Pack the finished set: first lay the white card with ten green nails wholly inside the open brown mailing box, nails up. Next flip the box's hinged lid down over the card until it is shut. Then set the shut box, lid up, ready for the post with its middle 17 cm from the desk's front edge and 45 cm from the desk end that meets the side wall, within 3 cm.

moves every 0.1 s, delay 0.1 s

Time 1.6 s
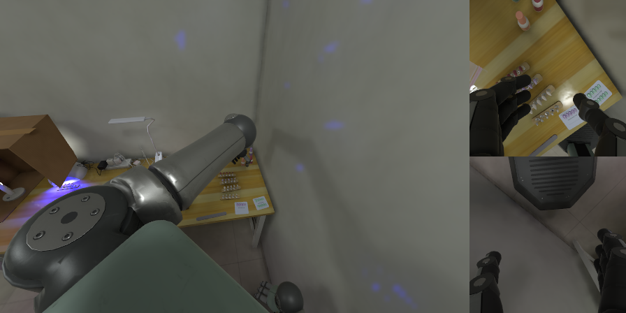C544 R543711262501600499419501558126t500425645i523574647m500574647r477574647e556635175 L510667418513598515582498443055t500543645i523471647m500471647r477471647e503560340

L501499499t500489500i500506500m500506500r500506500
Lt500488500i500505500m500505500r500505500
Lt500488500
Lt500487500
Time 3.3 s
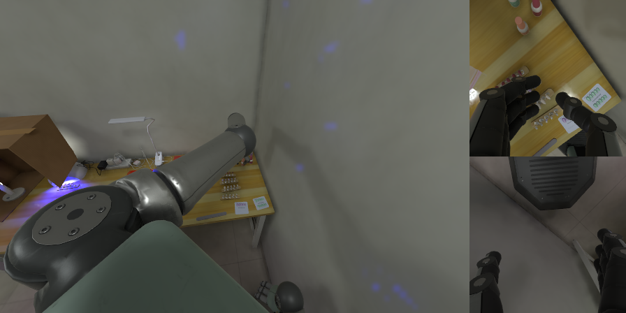C544 R543711262501600499419501558126t500425645i523574647m500574647r477574647e556635175 L510667418513598516582498443021t500520645i523481647m500481647r477481647e503568339

Le497517497
Le497516496
L500498499e497515496
Le496516496
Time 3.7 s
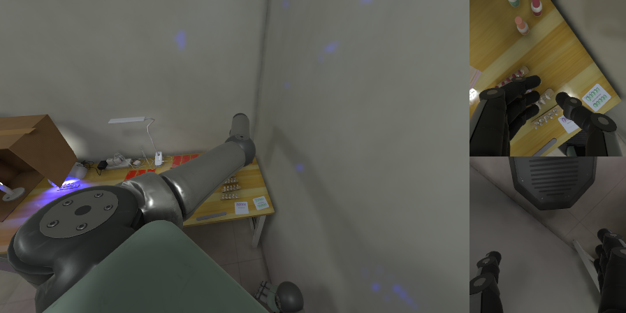C544 R543711262501600499419501558126t500425645i523574647m500574647r477574647e556635175 L510667418513598516582498443021t500520645i523481647m500481647r477481647e503577336

L500499499e495517496
Le495516496
L500499499501500500500e496515496
Le496516495
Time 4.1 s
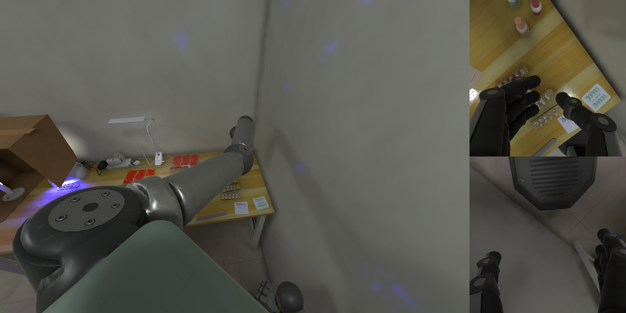C544 R543711262501600499419501558126t500425645i523574647m500574647r477574647e556635175 L510667418513598515582498443021t500520645i523481647m500481647r477481647e502582334

L500498499e494517495
Le493517496
Le493516495
Le491518495
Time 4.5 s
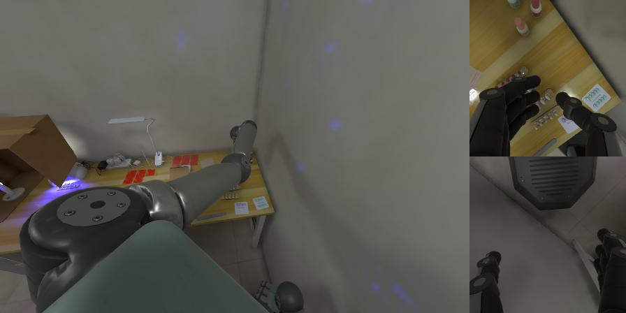C543 R543711262501600499419501558126t500425645i523574647m500574647r477574647e556635175 L510667418513598516582498443021t500520645i523481647m500481647r477481647e500590332

Le490518494
Le489518494
Le488518494
L500499499e487518493
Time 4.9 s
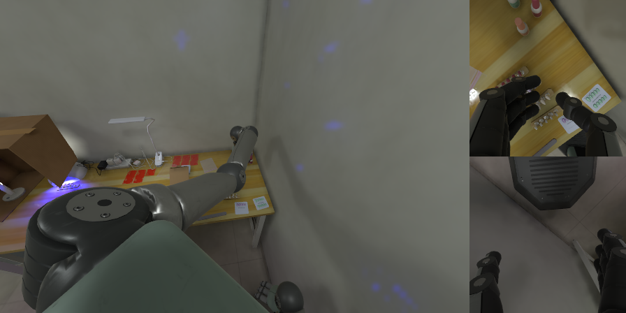C543 R543711262501600499419501558126t500425645i523574647m500574647r477574647e556635175 L510667418513598516582499443021t500520645i523481647m500481647r477481647e495600328

Le486518493
Le487516493
L500499498
hold
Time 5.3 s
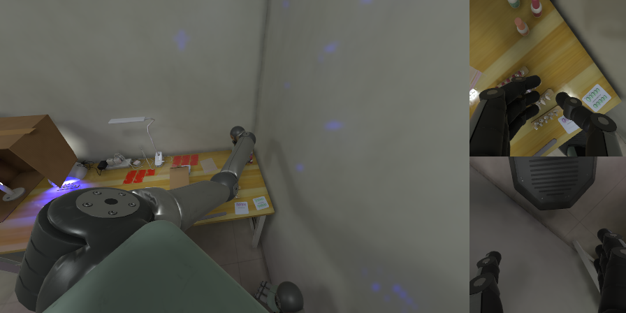C544 R543711262501600499419501558126t500425645i523574647m500574647r477574647e556635175 L510667418512598516582499443021t500520645i523481647m500481647r477481647e490606326

hold
hold
L503494484499512505500e492511495
L507489469499525510500
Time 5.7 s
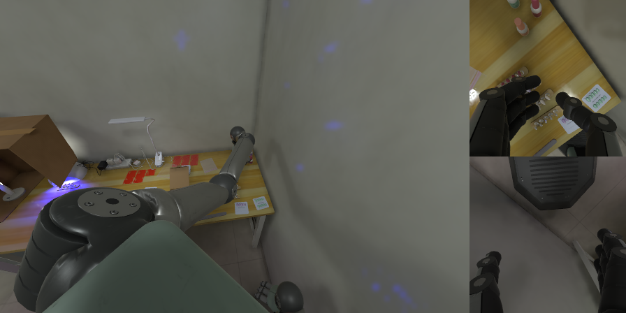C543 R543711262501600499419501558126t500425645i523574647m500574647r477574647e556635175 L510667418513598516582498443021t500520645i523481647m500481647r477481647e490607325

L510488458502533514500
L512488455506537516500
L514492455512537518500
L515496460517534517500
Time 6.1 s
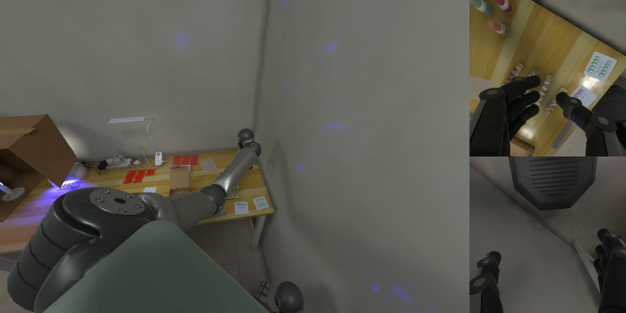C543 R543711262501600499419501558126t500425645i523574647m500574647r477574647e556635175 L514663403500599516548514414021t500520645i523481647m500481647r477481647e478617319

L515500466520528515500
L514503474522523512500
L513506480523519509500
L513508483523516507500
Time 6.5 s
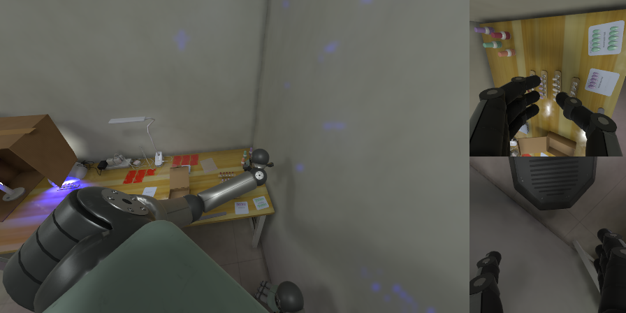C543 R543711262501600499419501558126t500425645i523574647m500574647r477574647e556635175 L521663389490586550498550414021t500520645i523481647m500481647r477481647e455623317

L515511486523515505500
L517514488522515502500
L520519487516515499500
L523521487508515496500e490512480
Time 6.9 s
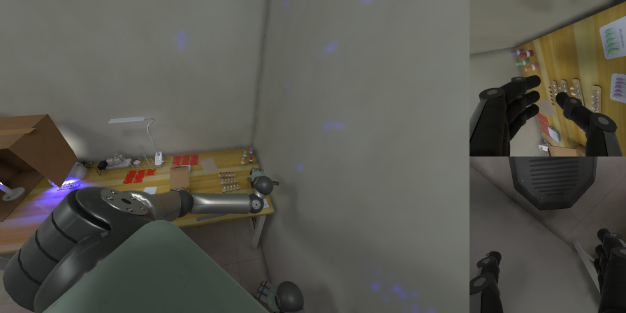C543 R543711262501600499419501558126t500425645i523574647m500574647r477574647e556635175 L527667385498566575478573435021t500520645i523481647m500481647r477481647e451620320

L523520486496514494500
L520516488486512493500
L515511491483510494500
L509507494484508496500
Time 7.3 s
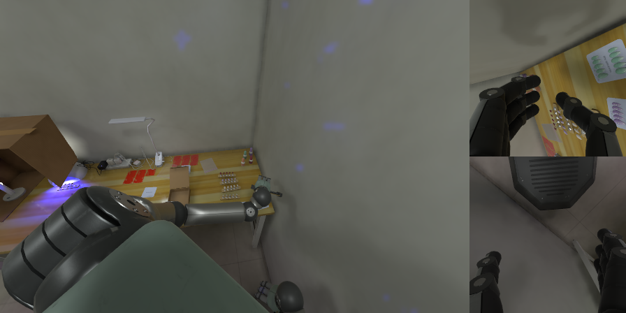C543 R543711262501600499419501558126t500425645i523574647m500574647r477574647e556635175 L538676380518567572471573438021t500520645i523481647m500481647r477481647e446627309

L503503497490504498500
hold
L499499499
hold
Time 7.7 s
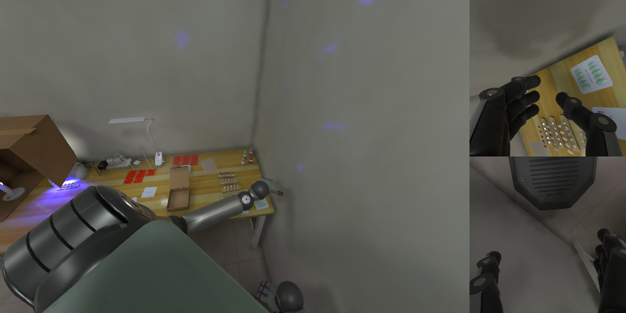C543 R543711262501600499419501558126t500425645i523574647m500574647r477574647e556635175 L540678378525577559470564430021t500520645i523481647m500481647r477481647e447631300

hold
hold
R500502499 L500501499
R500508499e499509500 L500507499e500509501
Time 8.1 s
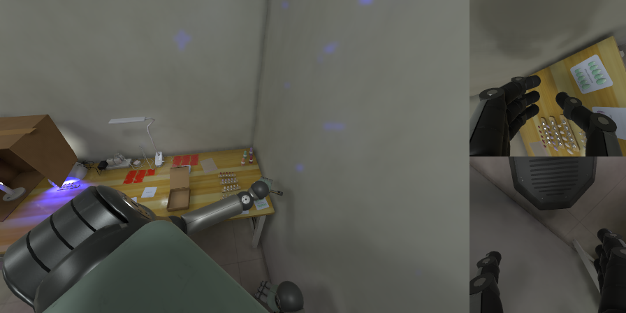C543 R543711262501600499419501558126t500425645i523574647m500574647r477574647e556635175 L540679378525577559470564430021t500520645i523481647m500481647r477481647e447631300

R500516499e499518500 L500516499e500518501
R500522499e499522500 L499522499e500522500
R500525500e500521501 L500524500e501521500
R500524500e500521501 L500523499e501521500
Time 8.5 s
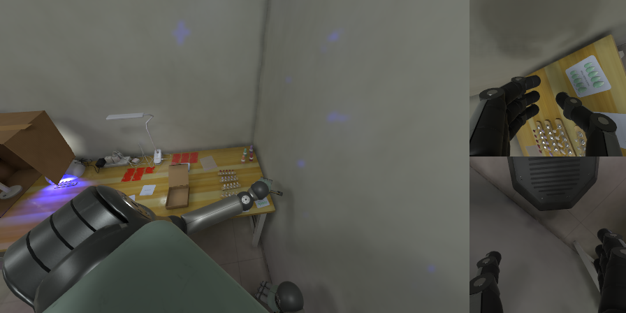C543 R543712262501600499419501558126t500425645i523574647m500574647r477574647e556634175 L540679378525577559470564430021t500520645i523481647m500481647r477481647e447630300

R500518499e500521500 L500518499e500521500
R499510499e500517499 L500510499e500517501
hold
hold
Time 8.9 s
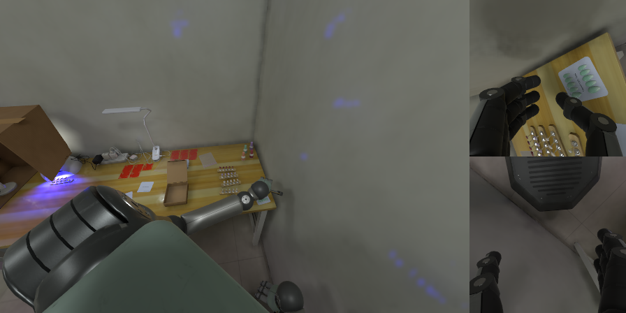C543 R543711262501600499419501558126t500425645i523574647m500574647r477574647e556634175 L540678378525577559470564430021t500520645i523481647m500481647r477481647e447631300

hold
hold
hold
L500512501
L500526503
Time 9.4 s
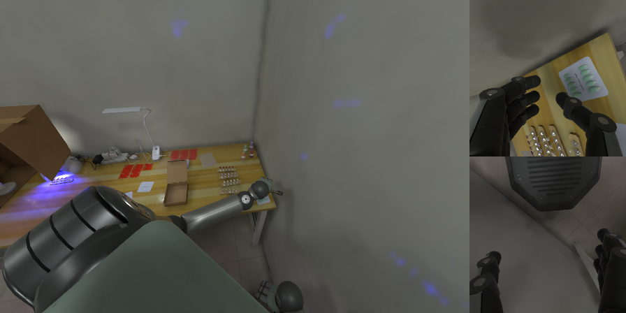C543 R543711262501600499419501558126t500425645i523574647m500574647r477574647e556635175 L540678379525577559470564430021t500520645i523481647m500481647r477481647e447631301

L500532503
L500529503
L500522502
L499514501
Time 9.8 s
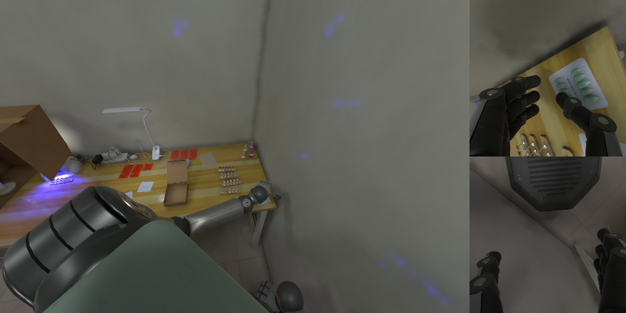C543 R543711262501600499419501558126t500425645i523574647m500574647r477574647e556635175 L540691380525577559470564430021t500520645i523481647m500481647r477481647e450632300

L499510499
L500509499
L500505499
hold
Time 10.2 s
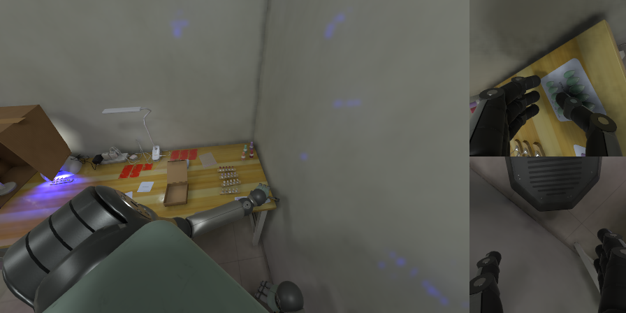C543 R543711262501600499419501558126t500425645i523574647m500574647r477574647e556635175 L540697381525577559470564430021t500520645i523481647m500481647r477481647e452632299

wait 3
Lt500502500
hold
hold
L500500499
Lt500502501
L500501499t500503501
L501501495
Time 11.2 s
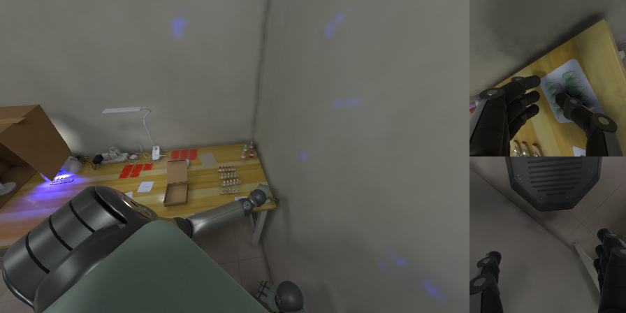C543 R543711262501600499419501558126t500425645i523574647m500574647r477574647e556635175 L540697381525577559470564430020t500519644i523481647m500481647r477481647e452632299

L502500488
L502500482t500504501
L502500480
R500499499 L503500480t500505502
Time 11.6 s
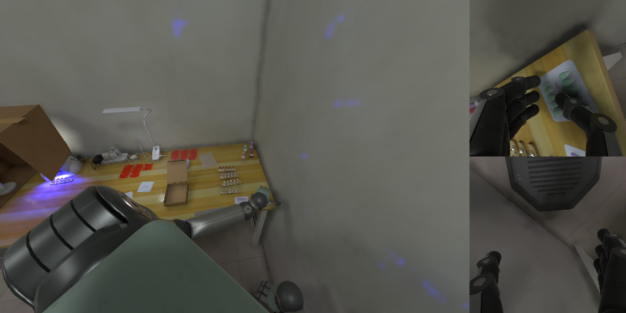C543 R543711262501600499419501558126t500425645i523574647m500574647r477574647e556635175 L541697375525577559470564430020t500519644i523481647m500481647r477481647e451633297

L503501480
L503501480t500505502
L503501481
L502501485t500506502
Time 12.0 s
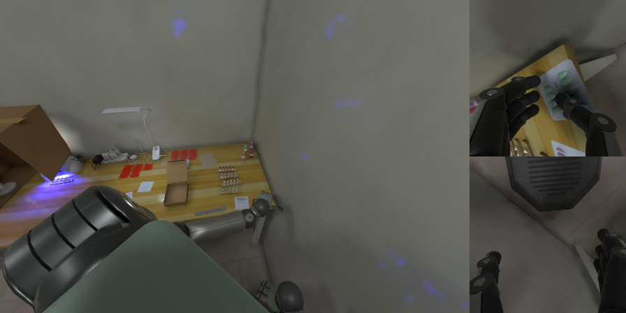C543 R543711262501600499419501558126t500425645i523574647m500574647r477574647e556635175 L543697367525577559470564430020t500519645i523481647m500481647r477481647e450633295

L501501492
L500501496t500507502
hold
hold
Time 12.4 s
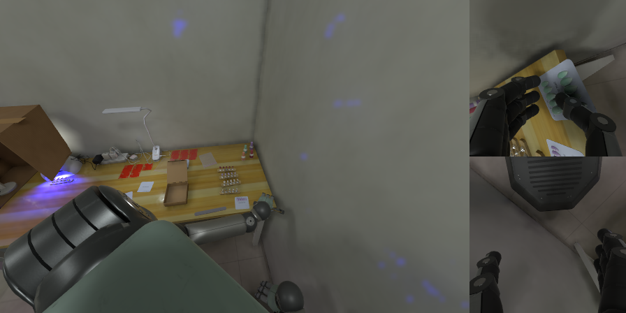C543 R543711262501600499419501558126t500425645i523574647m500574647r477574647e556635175 L543697365525577559470564430020t500519645i523481647m500481647r477481647e450633295

Lt500508502
L500498499
L499494499
L500491494502500499500
L501491487505500497500
L501495480510500495500t500497499
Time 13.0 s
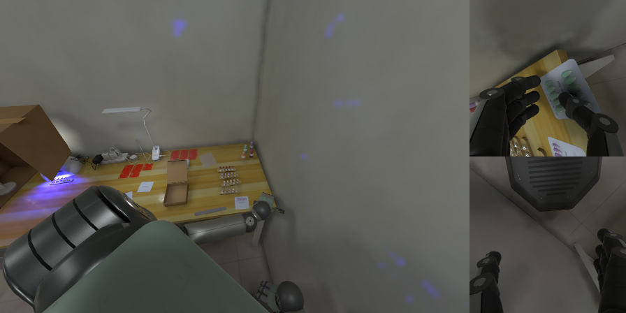C543 R543711262501600499419501558126t500425645i523574647m500574647r477574647e556635175 L543694363526575561470566431027t500526646i523481647m500481647r477481647e448633295

L501499475514500494500t500495499
L500503473516499493500
L500504475516499492500
L499511480516500493500t500498499e510505485
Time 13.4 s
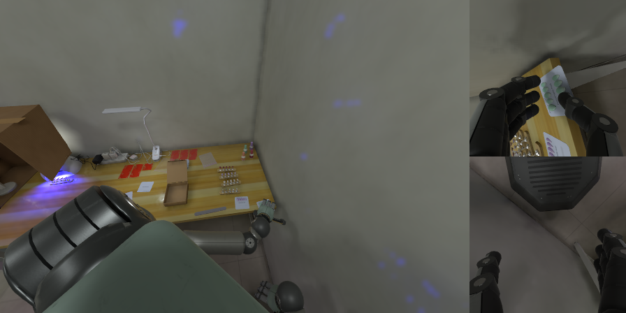C543 R543711262501600499419501558126t500425645i523574647m500574647r477574647e556635175 L544695354532559574477581446024t500522646i523481647m500481647r477481647e448635290

L498520487517500493500e517506484
L497522496516500493500e522505485
L498517504513500494500
L499508511510500496500
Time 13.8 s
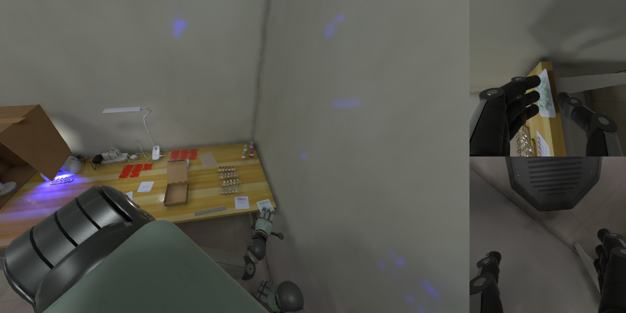C543 R543711262501600499419501558126t500425645i523574647m500574647r477574647e556635175 L543701350537539585485592465022t500521645i523481647m500481647r477481647e453636285

L500503513507500497500
L500499511505500498500
L499499506502500499500
hold
